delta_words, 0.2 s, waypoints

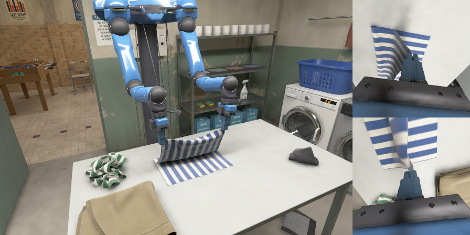R -82 476 838, 3 100 -9, 39 -9 -92, 3. L 231 465 945, -10 98 -16, 41 -11 -91, 2. Base. Camera 1476, -1 39 92, 100 3 0

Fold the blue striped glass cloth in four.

R down 14 away 1 close 1 L down 15 away 1 close 2 B500500500
